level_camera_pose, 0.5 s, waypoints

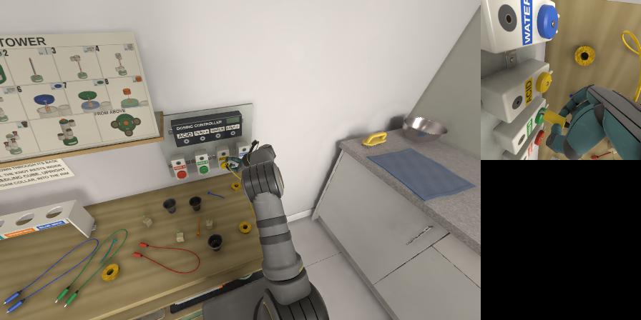R -72 551 635, -96 0 28, 0 100 0, 3, tips 15 27 90, 15 48 91, 5 38 52. Base. Head -20 40. Camera 744, 0 64 77, 100 0 0
R482638409404500528500600500003t500500500i500500500m500500500 B500500500 E500500

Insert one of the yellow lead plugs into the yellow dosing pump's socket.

R480637417403500526500600501000t501508497i501493496m500500501
